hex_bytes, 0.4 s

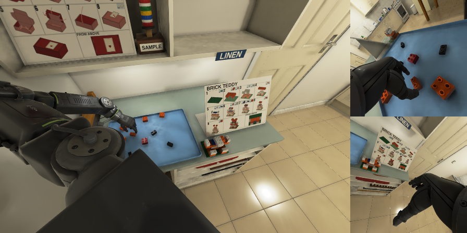R 380 246 -23, 0 100 0, 34 0 94, 81, tips 13 -10 103, 18 89 104, 3 90 105, -11 90 102, -24 88 86. L -255 568 383, 0 100 0, -98 0 17, 27, tips 12 -12 104, 12 -67 105, 5 -36 62, -9 -33 55, -18 -32 50. Base. Head 43 49. Camera 612, 0 75 66, 100 0 0

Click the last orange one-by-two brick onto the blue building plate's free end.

8008008008047F98000008008008008008008008008008008008008008008008007FF7FD885800800800A9E800800800800800800800800800800800800800800800800800800800800
